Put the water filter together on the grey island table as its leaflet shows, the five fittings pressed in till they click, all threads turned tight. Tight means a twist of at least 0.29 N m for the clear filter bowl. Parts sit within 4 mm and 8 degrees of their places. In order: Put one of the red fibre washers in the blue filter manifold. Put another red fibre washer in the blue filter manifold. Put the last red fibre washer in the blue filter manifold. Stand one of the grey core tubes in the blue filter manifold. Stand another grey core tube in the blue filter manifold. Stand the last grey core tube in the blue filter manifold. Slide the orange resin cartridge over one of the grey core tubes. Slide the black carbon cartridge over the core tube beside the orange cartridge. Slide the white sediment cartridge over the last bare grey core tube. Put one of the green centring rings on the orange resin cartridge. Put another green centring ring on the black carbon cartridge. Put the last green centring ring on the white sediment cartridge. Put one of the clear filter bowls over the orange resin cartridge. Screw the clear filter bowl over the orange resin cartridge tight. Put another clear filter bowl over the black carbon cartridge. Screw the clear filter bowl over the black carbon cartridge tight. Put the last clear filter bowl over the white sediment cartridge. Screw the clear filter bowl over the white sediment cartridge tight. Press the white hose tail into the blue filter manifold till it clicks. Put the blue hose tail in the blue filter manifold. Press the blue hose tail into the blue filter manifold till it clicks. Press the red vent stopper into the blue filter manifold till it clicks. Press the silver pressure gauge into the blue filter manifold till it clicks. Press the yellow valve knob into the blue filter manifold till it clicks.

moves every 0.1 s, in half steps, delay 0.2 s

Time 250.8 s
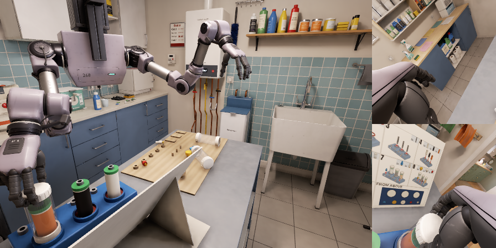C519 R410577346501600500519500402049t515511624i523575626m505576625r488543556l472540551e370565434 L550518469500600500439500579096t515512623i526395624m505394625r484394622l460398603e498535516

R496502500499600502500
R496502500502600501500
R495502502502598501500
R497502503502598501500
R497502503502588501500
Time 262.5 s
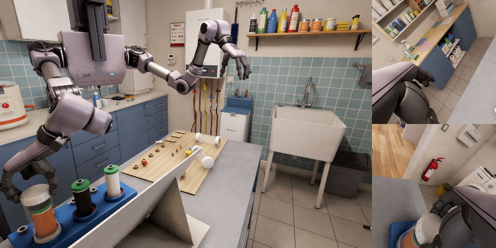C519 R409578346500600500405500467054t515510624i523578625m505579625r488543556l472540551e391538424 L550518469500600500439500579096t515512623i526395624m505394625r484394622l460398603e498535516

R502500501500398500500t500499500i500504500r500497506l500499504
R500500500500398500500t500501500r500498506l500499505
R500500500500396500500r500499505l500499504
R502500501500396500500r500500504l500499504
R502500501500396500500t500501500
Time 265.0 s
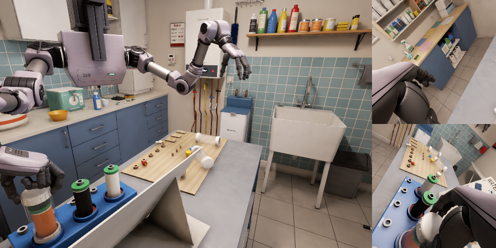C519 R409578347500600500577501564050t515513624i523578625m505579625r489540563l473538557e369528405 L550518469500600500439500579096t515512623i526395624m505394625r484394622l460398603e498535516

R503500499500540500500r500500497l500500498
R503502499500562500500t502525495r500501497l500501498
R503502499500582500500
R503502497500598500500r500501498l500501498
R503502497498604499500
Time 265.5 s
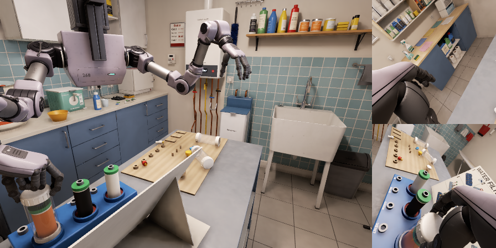C519 R410578347499600500590501543050t515513624i523577625m505578625r489540559l473538554e364540408 L550518469500600500439500579096t515512623i526395624m505394625r484394622l460398603e498535516

R501502498498606499500
R501500498498604499500r500501499l500501499
R500502496498606499500
R500502496498608499500
R499500497500604500500
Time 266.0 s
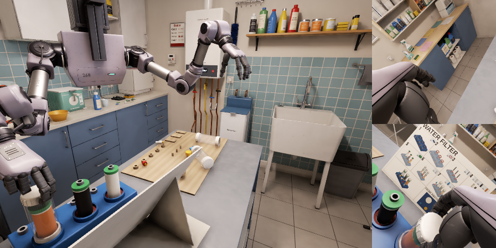C519 R410578347499600501589501455050t515513624i523577625m505578625r488542557l473539552e357561423 L550518469500600500439500579096t515512623i526395624m505394625r484394622l460398603e498535516

R499500497499604502500
R497502497499606502500
R497502497499604502500
R496502498500606504500
R496502498500606504500
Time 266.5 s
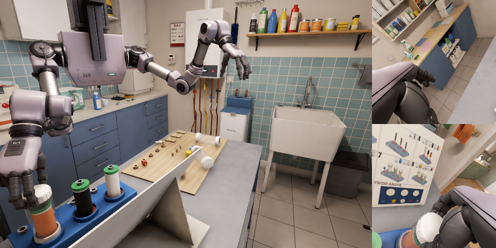C519 R410578347501600501515501401050t515513624i523577625m505578625r488542556l472540551e372565435 L550518469500600500439500579096t515512623i526395624m505394625r484394622l460398603e498535516

R496502500499604502500
R496502500499604502500
R497502501501602503500
R497502501502590501500
R497500501500574500500t502518498i499493499m500492498
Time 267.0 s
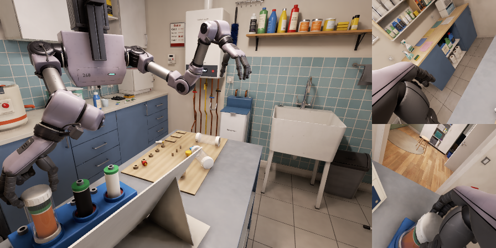C519 R410578346500600500428500430050t515513624i523577625m505578625r488542556l472540551e386552431 L550518469500600500439500579096t515512623i526395624m505394625r484394622l460398603e498535516

R497500503500538500500t501505500i500498500m500498500
Rt500499500i500501500m500501500
R499502502500496500500
R500502500500486500500t499500500i500501500m500501500
R500502500500462500500t499500500i500501500m500501500
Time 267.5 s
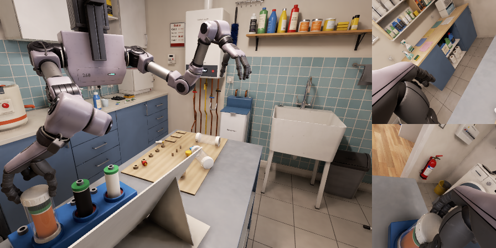C519 R409578346500600500403500475052t516511625i523578625m505578625r488542556l472540551e391535423 L550518469500600500439500579096t515512623i526395624m505394625r484394622l460398603e498535516

R502502501500438500500t499498500i500503500m500504500
R502502501500416500500t499497500i501505500m500505500r500499503l500499503
R503500499500404500500t500498500r500499505l500499504
R500500500500398500500t500501500i500503500r500499505l500499505
R500500500500396500500r500499506l500499505
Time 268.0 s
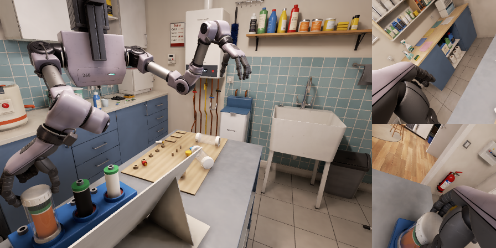C519 R409579346500600501422500437058t515508624i524581625m505582625r488542557l472539552e387549430 L550518469500600500439500579096t515512623i526395624m505394625r484394622l460398603e498535516

R500500500498396499500r500499505
R502498501498396499500
R502500501501396498500l500500501
R503498499501396498500
R502498501501398498500
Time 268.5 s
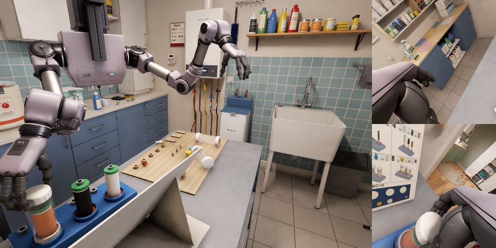C519 R410579347499600500505500400060t515509624i524584625m505584625r489540565l473538559e374564436 L550518469500600500439500579096t515512623i526395624m505394625r484394622l460398603e498535516

R501500503501396498500
R499500502501394498500
R500498500503396497500
R500498500503396497500
R497498501503396499500
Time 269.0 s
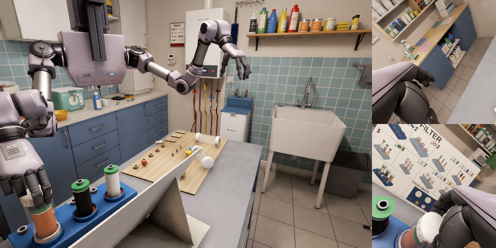C519 R410579347498600499584501445060t515509624i524584625m505584625r489540566l473538559e358563425 L550518469500600500439500579096t515512623i526395624m505394625r484394622l460398603e498535516

R497498501503396499500
R498498499503400499500t500502500i500498500m500498500
R500498500503418499500t500505500i500495500m500495500
R501498503501436498500m500495500
R499498502500454500500t500499500i500495500m500495500
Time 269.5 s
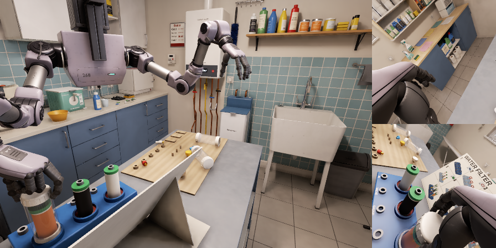C519 R410579347499600500594501535059t515509624i524584625m505584625r489540566l473538559e362543410 L550518469500600500439500579096t515512623i526395624m505394625r484394622l460398603e498535516

R500498500500476500500t500499500i500495500m500495500
R502498501m500499500
Rt500503500i500499500m500499500
Rt500513499i500496500m500495499r500500499l500500499
R498500499499502502500t501522497i499492499m500490497r500500497l500500497
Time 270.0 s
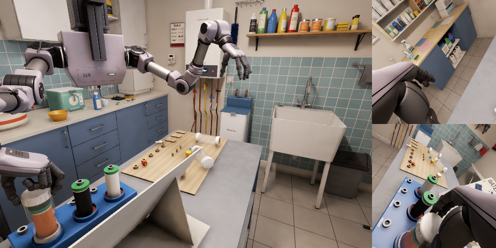C519 R410579348500600500576500565054t516509625i523577625m505578626r489540566l473538559e370526404 L550518469500600500439500579096t515512623i526395624m505394625r484394622l460398603e498535516

R498500499499506502500t501525496i499489498m500489497
R501500498500520500500m500489497r500500497
R501500498500542500500t502525496i499487498m500486497r500500497l500500498
R501500498500564500500l500500498
R501500498500584500500r500500497l500500498
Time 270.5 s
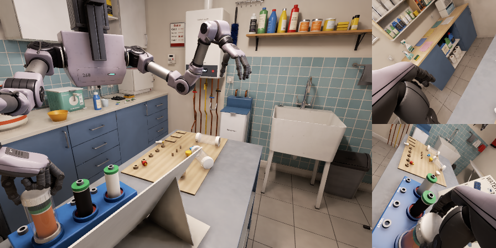C519 R410579347500600500580500560050t515512624i523577625m505577625r489540563l473538556e368531406 L550518469500600500439500579096t515512623i526395624m505394625r484394622l460398603e498535516

R501500498498598499500r500501497l500501498
R499500497498602499500
R499502497498606499500r500501498l500501498
R500502496500606500500
R499500497500606500500
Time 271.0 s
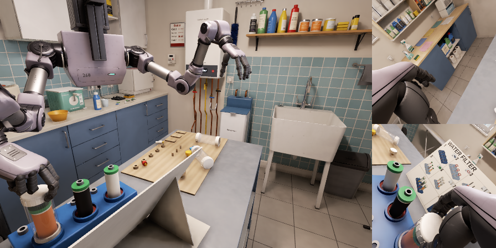C519 R410579347499600500599501489050t515512624i523577625m505577626r488541558l473539553e356555417 L550518469500600500439500579096t515512623i526395624m505394625r484394622l460398603e498535516

R499500497499606502500m500487496r500501499l500501499
R497502497499604502500
R497502497499604502500
R496502498499604502500
R496500498499606502500
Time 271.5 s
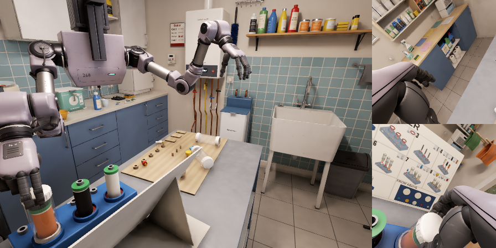C519 R410579347500600500548500412050t516512624i523577625m505577626r488542556l472540551e365566432 L550518469500600500439500579096t515512623i526395624m505394625r484394622l460398603e498535516

R496502498501606503500
R496502498501606503500
R497500501499604502500
R497502501499602502500
R497502501499600502500
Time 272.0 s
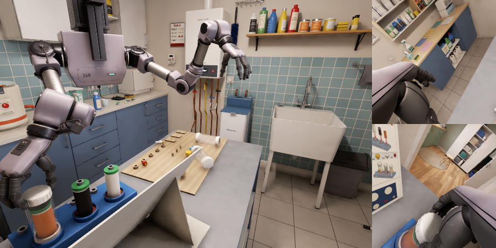C519 R410579346500600501456501410050t516512625i523576625m505576625r488542556l472540551e382558435 L550518469500600500439500579096t515512623i526395624m505394625r484394622l460398603e498535516

R497500501500588500500
R497500501500570500500t501517498i499492499m500492498
R497500501500536500500t500504500i500498500m500498500
R497500501500508500500t501500500i500501500m500501500
R499500502500496500500t501500500
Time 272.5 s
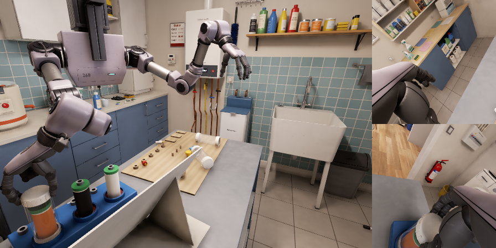C519 R409579346500600500405500470050t515512625i523576625m505577625r488542556l472540551e391537423 L550518469500600500439500579096t515512623i526395624m505394625r484394622l460398603e498535516

R500502500502486501500t501500500i500501500m500501500
R501502498502460501500t499500500i500501500m500501500
R503502499500430500500t499497500i500504500m500504500
R502502501500408500500t499496500i501507500m500506500r500499504l500499503
R502500501500396500500t499498500r500498506l501498505
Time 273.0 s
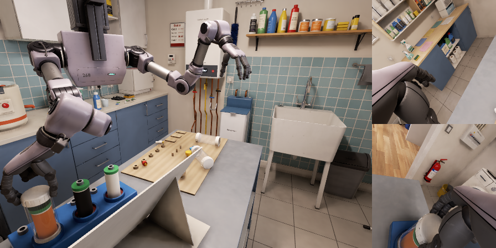C519 R409579346500600500408500462054t517509625i523578626m505578626r488542556l472540551e390540425 L550518469500600500439500579096t515512623i526395624m505394625r484394622l460398603e498535516

R500500500500392500500t499501500i500503500r500498507l501498506
R500500500498392499500t500503500r500499505
R502500501498390499500t500503500r500500504l500500503
R502500501500390500500l500500502
R502498501501388498500
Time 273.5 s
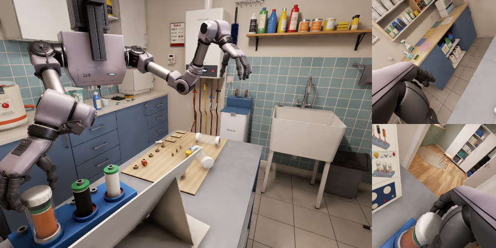C519 R410579346499600501474500404062t515507625i524584626m505584625r489540564l473538557e379561436 L550518469500600500439500579096t515512623i526395624m505394625r484394622l460398603e498535516

R500498500501390498500
R502500501501390498500
R502500501503390499500
R499498502503388499500
R499496502503396497500t500502500i500498500m500497500
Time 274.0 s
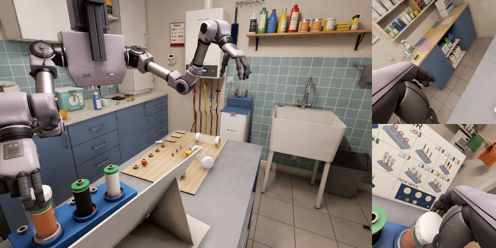C519 R410579347498600499566501425060t515509625i524584626m505584625r489540566l473538559e362565429 L550518469500600500439500579096t515512623i526395624m505394625r484394622l460398603e498535516

R499498502503406497500t500504500i500496500m500495500
R500498500503426497500t500504500i500496500m500495500
R498498499501460498500t500499500i500495500m500495500
R500498500501486498500i500495500m500495500
Ri500495500m500498500
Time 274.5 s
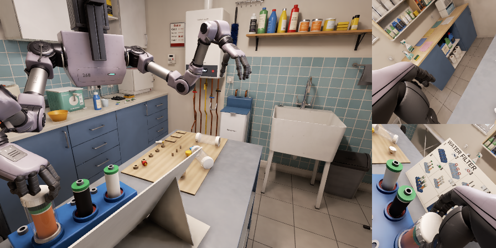C519 R410579347499600499600501503055t515511625i524581626m505580626r489540566l473538559e357553415 L550518469500600500439500579096t515512623i526395624m505394625r484394622l460398603e498535516

Ri499495500m500500499
R498502499502502501500t500508500m500496499
R498502499502506501500t501521497i499490498m500489497r500500497l500500498
R500500500500516500500t502532494i499484497m500484496
R500500500500536500500t503534492i499482496m500483495r500500497l500500497
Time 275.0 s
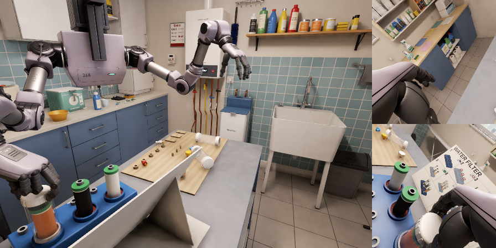C519 R410579347500600500600500509053t515510625i523577626m505578625r489540566l473538559e358551414 L550518469500600500439500579096t515512623i526395624m505394625r484394622l460398603e498535516

R500500500500556500500t503535491i498480495m500480494r500500497
R500500500500574500500l500500498
R500502500500586500500r500500497l500500498
R499502497500590500500r500501497l500500498
R499502497501590503500
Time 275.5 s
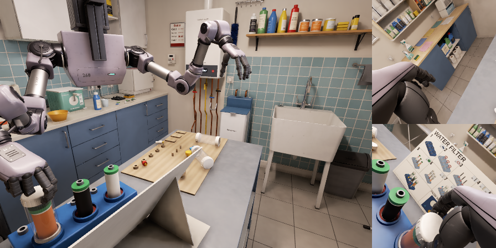C519 R410579347500600500596500471049t514513624i523576625m505576625r489540561l473538556e356559420 L550518469500600500439500579096t515512623i526395624m505394625r484394622l460398603e498535516

R498502499501588503500r500501497l500501498
R498502499499588502500
R498502499499578502500
R498500499499562502500t504535491r500501499l500501498
R498500499501544503500
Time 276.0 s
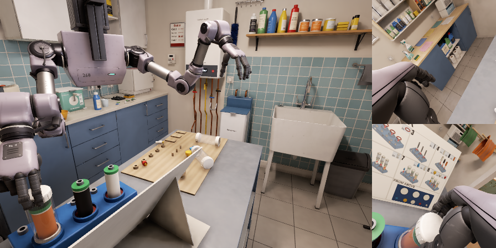C519 R410579346500600501544501410049t514512624i523576625m505576625r488542557l473539553e366566432 L550518469500600500439500579096t515512623i526395624m505394625r484394622l460398603e498535516

R498500499501532503500
R497500501499526502500
R497500501499522502500
R497500501502516501500t507536491l500501500
R500500500500494500500
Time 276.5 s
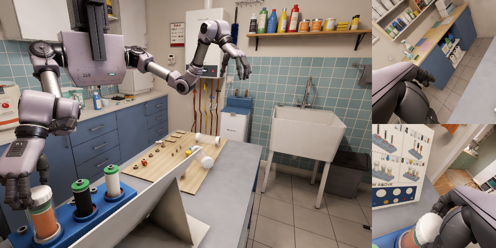C519 R410579346500600500506500400049t512512624i523576625m505576625r488543556l472539551e374564436 L550518469500600500439500579096t515512623i526395624m505394625r484394622l460398603e498535516

Rt509536491i498481496
hold
hold
hold
R499500502500512500500
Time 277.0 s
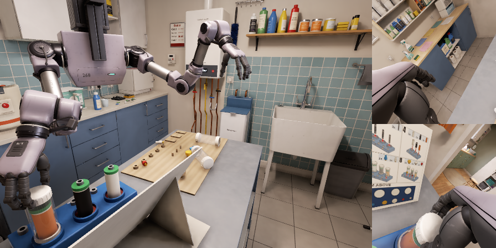C519 R410579346500600500506500400049t514512624i523576625m505576625r488543556l472540551e374564436 L550518469500600500439500579096t515512623i526395624m505394625r484394622l460398603e498535516

R497500501500520500500
hold
R497500501500508500500t510536491
hold
hold
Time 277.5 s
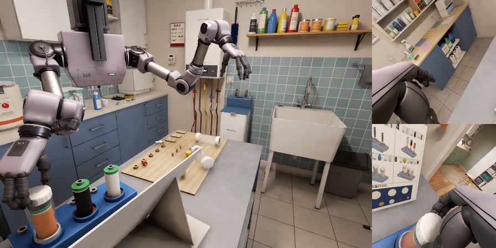C519 R410579346500600500498500400049t512512624i523576625m505576625r488543556l472540551e375564436 L550518469500600500439500579096t515512623i526395624m505394625r484394622l460398603e498535516

Rt508528495i499486497m500485496
Rt503510499i500495499m500495499
Rt500499500i500501500m500501500
hold
Rt500499500
Ri500501500m500501500
Rt500498500i500502500m500502500
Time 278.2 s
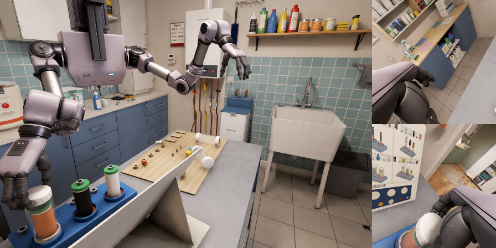C519 R410579346500600500497500400053t512510624i523578625m505578626r488543556l472540551e375564436 L550518469500600500439500579096t515512623i526395624m505394625r484394622l460398603e498535516

Rt501495500i501506500m500507500r500499503l500499502
Rt502496500i501508500r500498506l500499504
Rt502499500i500505500r500497507l500499504
Rt502502500m500501500r500499506l500499505
Ri500499500r500500504l500499504
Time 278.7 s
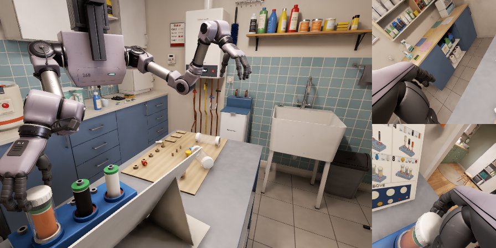C519 R410579346500600500496500400064t513506624i524585626m505585626r488541560l472539554e375564436 L550518469500600500439500579096t515512623i526395624m505394625r484394622l460398603e498535516

R500498500l500499504
R500494500r500500502l500499502
R500486500
R500474500
R502464501500498500500
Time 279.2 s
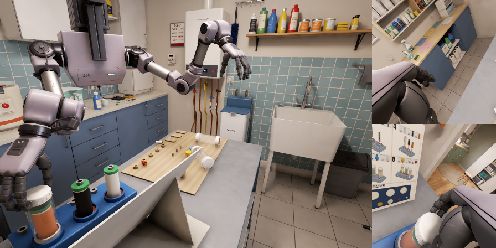C519 R410578346500600500496500400062t515508624i524585626m505585626r489540566l473538559e375564436 L550518469500600500439500579096t515512623i526395624m505394625r484394622l460398603e498535516

R504462500500494500500
R507470503501490498500t500499500i500502500m500502500
R512482508502482496500t500498500
R519494511502476496500i500502500
R523498513500470496500
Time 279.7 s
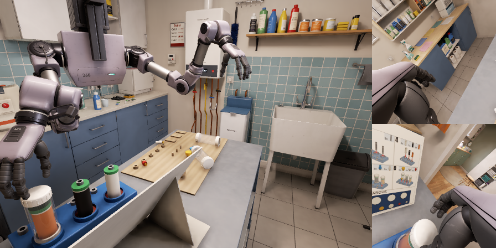C519 R411570347501600500502500400063t515508624i524586626m505586626r489540566l473538559e377561434 L550518469500600500439500579096t515512623i526395624m505394625r484394622l460398603e498535516

R525500514501466494500
R525500514501464494500
R525500514503466493500
R525500514503466493500
R525500514503466495500
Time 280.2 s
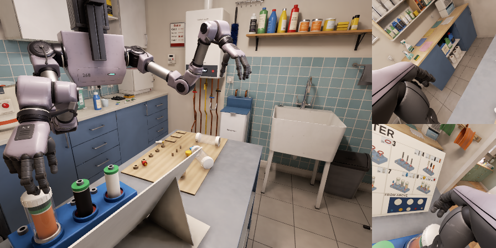C519 R417570350505600502530500405066t515506624i524587626m505587626r489540566l473538559e376562435 L550518469500600500439500579096t515512623i526395624m505394625r484394622l460398603e498535516

R523500513503470495500
R520500509503474495500
R513500506502482496500
R509500504501488498500
R505498503501494498500
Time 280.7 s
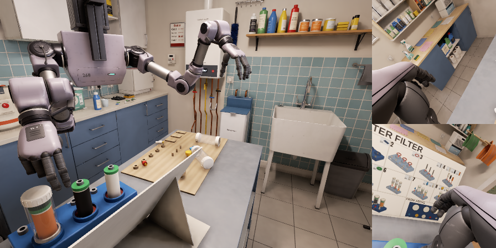C519 R423570354509599506555500416066t515506624i524587626m505587626r489540566l473538559e374562433 L550518469500600500439500579096t515512623i526395624m505394625r484394622l460398603e498535516

hold
hold
hold
B500501503
B498502512
B496505524
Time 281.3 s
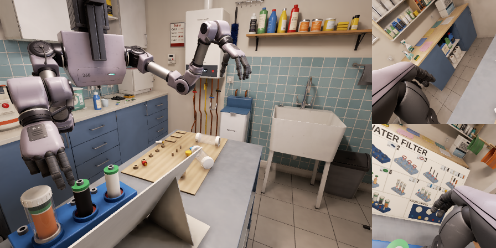C519 R424570354509599507558500419066t515506624i524587626m505587626r489540566l473538559e373562432 L550518469500600500439500579096t515512623i526395624m505394625r484394622l460398603e498535516

B493508537
B491510549
B490511559
B489513567
R500500500 B487515574
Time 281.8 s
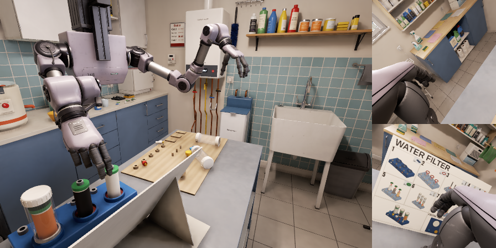C519 R446570366508599508568500426066t515506624i524587626m505587626r489540566l473538559e383562436 L556518496500600500430500571096t515512623i526395624m505394625r484394622l460398603e499535533

B486516578
B486515579
B487514577
B487514575
B488514569
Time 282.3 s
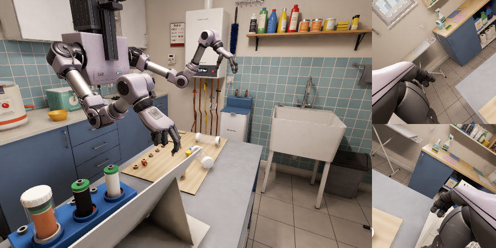C519 R487570401506599510585500448066t515506624i524587626m505587626r489540566l473538559e407562451 L558518556500600500413500549096t515512623i526395624m505394625r484394622l460398603e493535575

B489512561
B491510552
B493509543
B495506530
B497503517
